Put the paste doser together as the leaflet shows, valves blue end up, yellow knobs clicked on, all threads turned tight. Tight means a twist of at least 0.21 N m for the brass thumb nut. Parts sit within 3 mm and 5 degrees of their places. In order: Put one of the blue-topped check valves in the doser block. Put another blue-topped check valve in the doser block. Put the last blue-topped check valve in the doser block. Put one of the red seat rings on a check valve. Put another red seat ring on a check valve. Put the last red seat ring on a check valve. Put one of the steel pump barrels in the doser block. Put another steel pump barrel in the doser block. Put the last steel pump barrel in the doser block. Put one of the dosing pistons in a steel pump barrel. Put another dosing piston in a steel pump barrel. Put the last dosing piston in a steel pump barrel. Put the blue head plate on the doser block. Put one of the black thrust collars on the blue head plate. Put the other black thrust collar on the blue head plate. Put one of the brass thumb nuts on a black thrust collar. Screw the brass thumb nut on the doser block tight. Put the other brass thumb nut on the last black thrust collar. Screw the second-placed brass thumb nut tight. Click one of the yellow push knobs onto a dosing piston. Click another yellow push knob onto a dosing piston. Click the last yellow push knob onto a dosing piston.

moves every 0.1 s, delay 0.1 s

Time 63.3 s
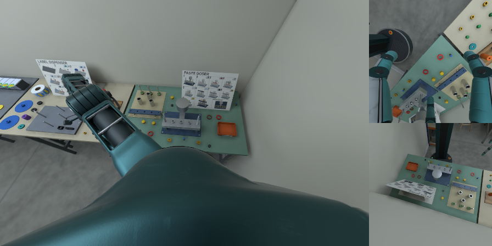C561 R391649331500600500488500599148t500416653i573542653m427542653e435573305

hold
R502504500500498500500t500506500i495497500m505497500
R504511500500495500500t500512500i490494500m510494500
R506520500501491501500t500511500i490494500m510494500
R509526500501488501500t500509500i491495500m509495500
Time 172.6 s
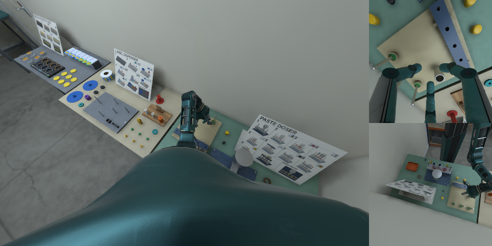C561 R522683355501600499400501505044t500470652i526515652m474515653e500637291

R475513514
R483509509501499500500
R492505504
hold
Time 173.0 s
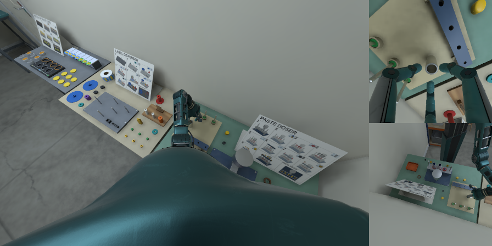C561 R512689362501600499400501504044t500470652i526515652m474515653e496634297

hold
hold
hold
R501509499
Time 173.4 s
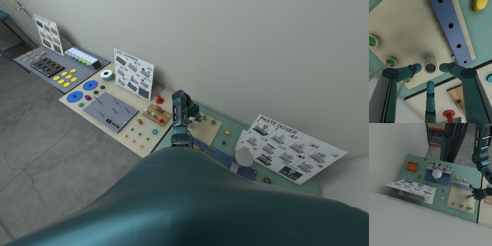C561 R511690362501600500400501504044t500470652i526515652m474515653e495634297

R501518499
R501518499
R500514500
R500511500
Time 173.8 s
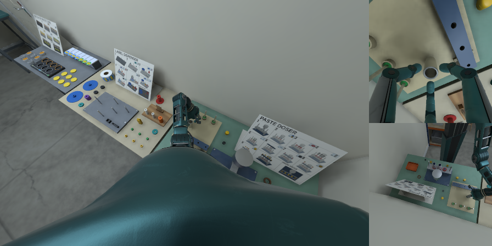C561 R511695362501600499400501504044t500470652i526515652m474515653e496634297

R500508500
R500504500
hold
hold
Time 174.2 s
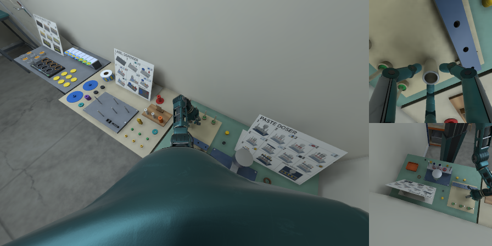C561 R511699362501600500400501504044t500470652i526515652m474515653e496634297

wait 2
Rt500505500i496498500m504497500
hold
Rt500505500i496498500m504497500
Rt500505500i496498500m505497500
Rt500505500i496498500
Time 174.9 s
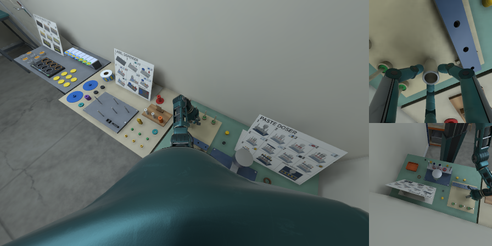C561 R511699362501600500400501504035t500475652i523513652m478513653e496634297

Rt500501500i496498500m501500500
Rt500506497i492495496m509495495
Rt500513493i483490491m518490490
Rt500514494m518489491
hold
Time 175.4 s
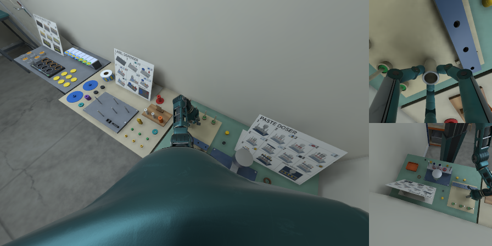C561 R511699362501600500400501504030t500477652i520512652m480512652e496634297

R500496500500500501500
R500489500
R504482495500501500500
R509476486
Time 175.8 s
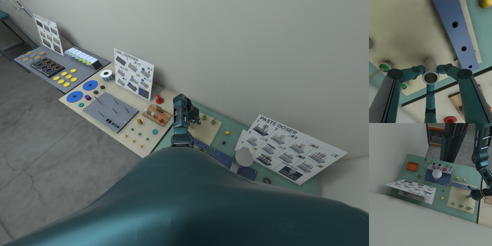C561 R511696362500600500400500504029t500477652i520512652m480511652e496634297

R517475476500501500500t500515493i482489490m519489490
R524478466500500500500t500517492i480488488m521487488
R529482459500499500500t500519491i477487487m523486486
R531485457500498500500i478487487
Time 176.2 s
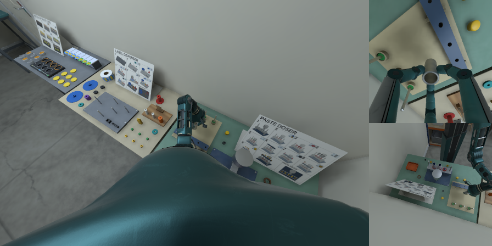C561 R520686349500600500400500504029t500478652i520511652m480511652e499640287

R530486458500498500500
R530486458500497500500
R529487458499497500500
R529487457499498500500
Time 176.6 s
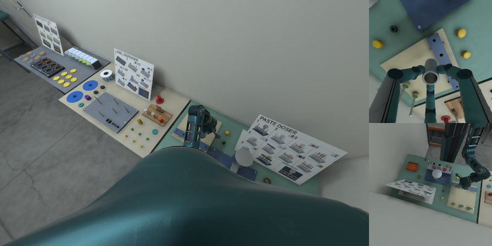C561 R531681333499600501400499501029t500478652i520511652m480511652e502646272

R528486456500498500500
R526485455500498499500
R523485455499498499500
R521485454
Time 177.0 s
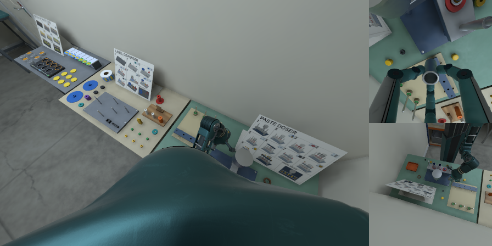C561 R545674310499600501400499498029t500478652i520511652m480511652e503649259

R519485452
R515486450
R509489452
R502493455
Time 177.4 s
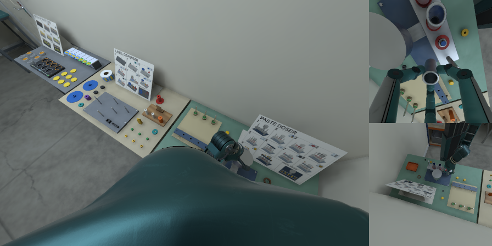C561 R552668289499600500400499497029t500478652i520511652m480511652e500650250

R498499464
R496506477500499500500
R497507489
R499503496
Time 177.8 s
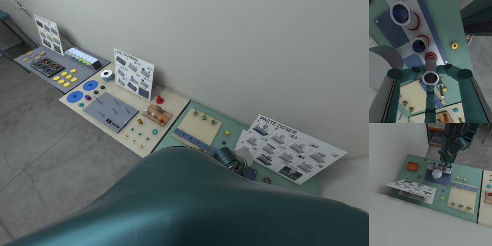C561 R551669275499600500400499496029t500478652i520511652m480511652e492650243

hold
hold
hold
hold
hold
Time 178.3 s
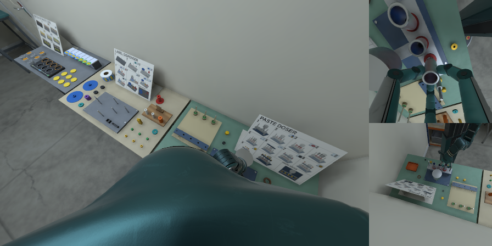C561 R551669275500600500400500496029t500478652i520511652m480511652e490650242

hold
R501504500
R501509501499500499500i478487487m523486487
R500510500
R500509500i478487487m522486487
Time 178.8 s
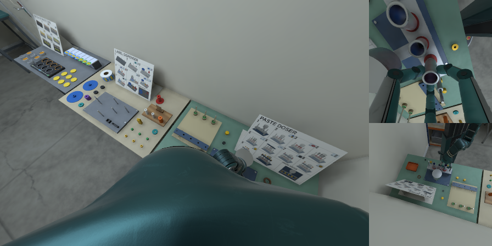C561 R551671275500600500400500496029t500478652i520511652m480511652e489649241

R500509500i478487487m522485487
R499508500i478487487m522485487
Ri478487487m522485487
Ri478487487m522485487
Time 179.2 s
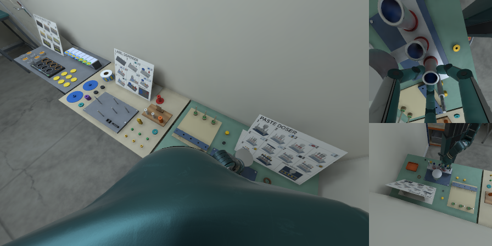C561 R551675275500600499400500496029t500478652i520511652m480511652e487649239

R500501500i478487487m522485487
Ri478487487m522485487
Ri478487487m522485487
Ri478487487m522485487
Ri478487487m522485487
Ri478487487m522485487
R500501500t500514494i483490491m517489491
R500501500500501500500t500505498i494496497m506496497
R500501500500502500500t500499500i501500500m499500500
R500501500500503500500t500499500
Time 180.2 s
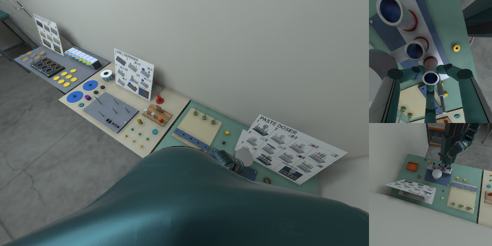C561 R551676275501600499400501497029t500477652i520512652m480512652e487649239

R500500500t500498500i501501500m499501500
R500494500500501500500t500498500i502501500m498501500
R500487500500501500500t500495500i504502500m496502500
R500482501500503500500m496502500
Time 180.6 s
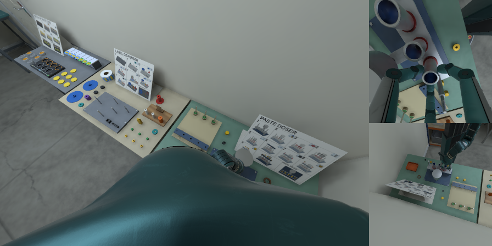C561 R551675275501600500400501500034t500475652i522513652m478513652e488649239

R501479503500505500500
R502476513500505500500
R502475526500503501500t500499500
R501480539499498501500
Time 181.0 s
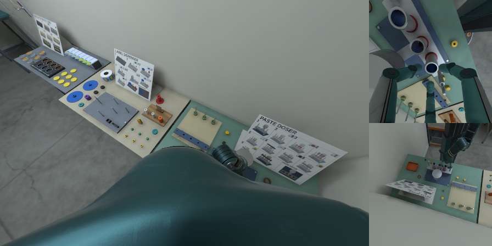C561 R552667276501600500400501505042t500471652i525515652m474515652e495650245

R501488547499493500500i501500500
R500496550500490500500
R499501550501490501500
R498504549501491501500
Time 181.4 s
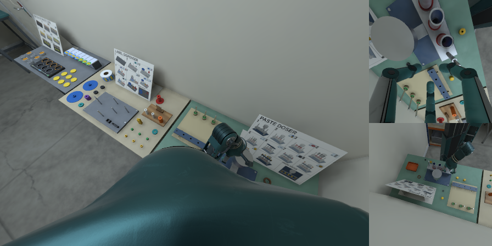C561 R552660296501600499400501497043t500470652i526515652m474515652e506649259

R498507549501492500500
R497510549501493500500
R496512549501494500500
R495513549501494500500
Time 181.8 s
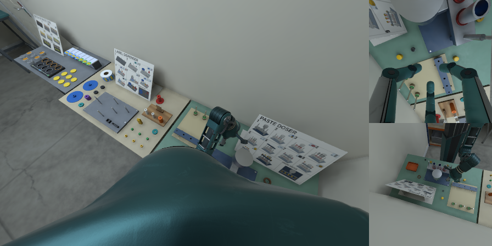C561 R551662316500600499401500486044t500470652i526515652m474515652e510646270

R494513548501494500500
R493514548501494500500
R493515548501494500500
R492515547501493500500
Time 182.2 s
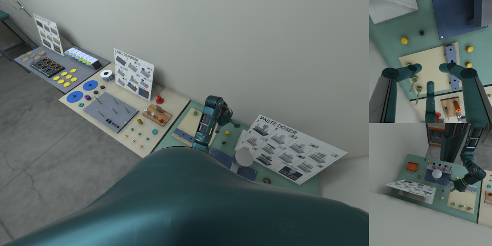C561 R549668337500600499403500477044t500470652i526515652m474515652e511641282

R491516547501493500500
R490516547502494500500
R489516546502494500500
R489515542501493500500
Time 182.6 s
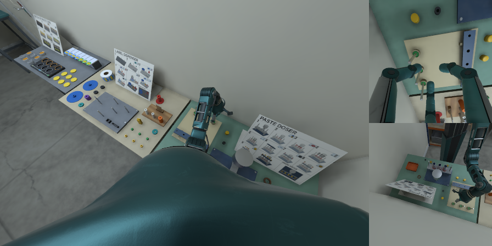C561 R545675361500600498406500466044t500470652i526515652m474515652e511634294

R489514536501494500500
R492511527502496500500
R494508518502497500500
R497504509
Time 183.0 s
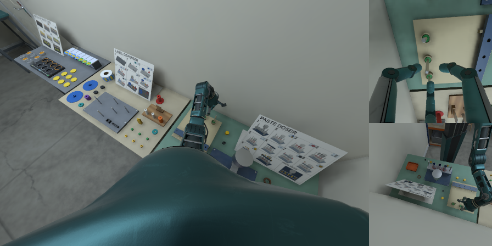C561 R540681377500600499409500458044t500470652i526515652m474515652e510625305

hold
hold
R501501499500500500500
hold
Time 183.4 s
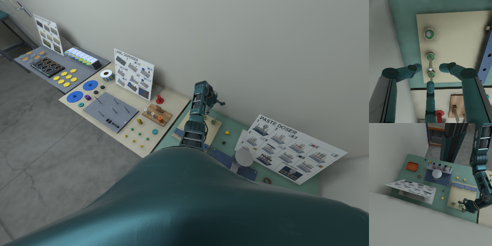C561 R539682379500600500410500457044t500470652i526515652m474515652e510624307

R500500500
hold
hold
R500507500t500505500i496498500m505497500
R500515500t500510500i491495500m509495500
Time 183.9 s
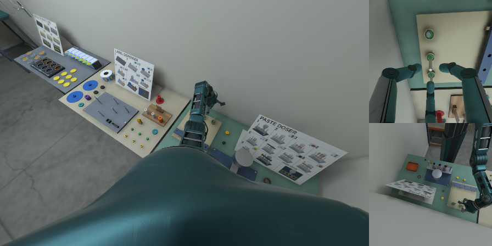C561 R540682379500600500410500457044t500470652i526515652m474515652e510624307

R501520500t500511500i490494500m509495500
R501521500t500504499i494496498m506496498
R500520500t500501500i499500500m501499500
R500518500t500501500i498499500m502499500
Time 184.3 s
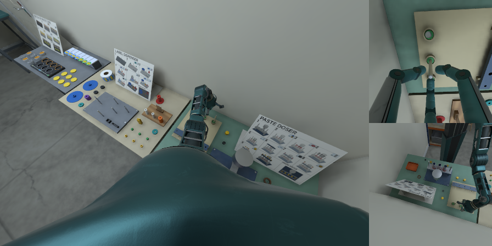C561 R540690379500600499410500457023t500480652i517510652m483510652e510623308

R499514499t500509497i490494496m510494496
R500509499t500501500i500500501m501499500
R500505500t500502500i497498499m504498499
Rt500497502i504502502m496503502
